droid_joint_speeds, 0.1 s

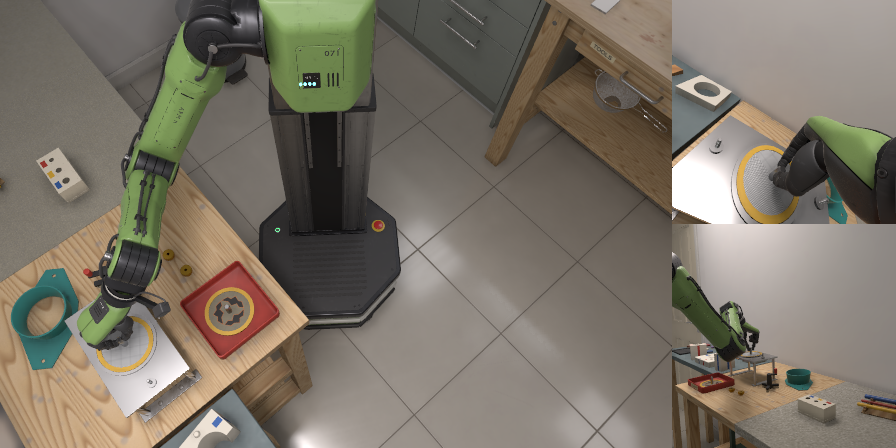R joints 13 32 109 -99 56, 498 -404 151, 2 -3 -100, 55 -84 4, 0, tips 16 36 124, 17 57 125, 6 45 63, -10 43 56. Torso joints 817. Base. Camera 763 2 1166, -43 1 -90, 4 100 -1

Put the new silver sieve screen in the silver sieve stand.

[0.01, 0.00, -0.01, 0.01, 0.00, 1.00, 0.000, 0.000, 0.000, 0.000, 0.000, 0.000, 0.000, 0.000, 0.000, 0.000, 0.000, 0.000, 0.000, 0.000, 0.000, 0.00]
